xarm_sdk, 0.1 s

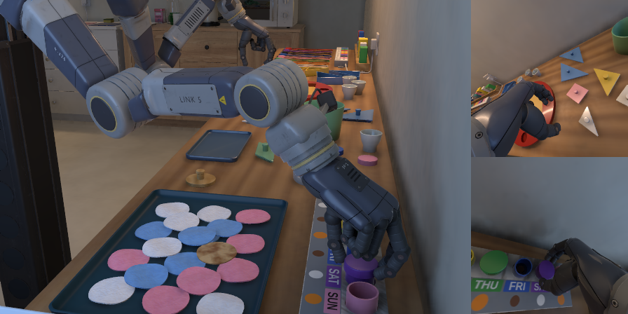R 684 -426 52, 4 7 -100, 94 -34 1, 38, tips 15 19 125, 24 71 126, 6 72 125, -10 42 56, -22 42 52. L 380 480 143, 0 0 -100, -94 -35 0, 49, tips 15 -15 124, 24 -79 125, 6 -79 125, -10 -40 66, -21 -39 60. Base. Camera 650 -976 384, -21 91 -35, 98 22 -1
right.set_servo_cartesian([684.0, -426.2, 52.3, 179.4, -4.5, 70.1])
right.set_gripper_position(332)
right.move_thumb(15.0, 19.2, 124.6)
right.move_index(23.9, 71.4, 126.0)
right.move_middle(6.1, 72.0, 125.5)
right.move_ring(-10.3, 42.4, 56.3)
right.move_little(-22.0, 41.9, 51.5)
left.set_servo_cartesian([380.3, 479.9, 142.8, 179.9, -0.2, -69.7])
left.set_gripper_position(430)
left.move_thumb(14.8, -15.1, 124.4)
left.move_index(24.1, -78.5, 125.1)
left.move_middle(5.9, -78.8, 125.2)
left.move_ring(-9.8, -40.1, 66.0)
left.move_little(-21.0, -39.4, 59.8)
base.move(0.0, 0.0, 0.0)

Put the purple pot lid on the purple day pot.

right.set_servo_cartesian([684.2, -426.3, 55.5, 179.5, -4.5, 70.1])
right.set_gripper_position(376)
right.move_thumb(14.9, 17.2, 124.6)
right.move_index(23.9, 75.4, 126.0)
right.move_middle(6.1, 76.0, 125.5)
right.move_ring(-10.4, 41.3, 56.2)
right.move_little(-22.0, 41.0, 52.0)
left.set_servo_cartesian([380.6, 479.6, 142.9, 179.9, -0.2, -69.7])
left.move_thumb(14.9, -15.0, 124.4)
left.move_index(24.2, -79.0, 125.5)
left.move_middle(6.4, -79.0, 125.6)
left.move_ring(-9.9, -40.2, 65.3)
left.move_little(-21.6, -39.4, 59.3)
base.move(0.1, 0.3, 0.0)
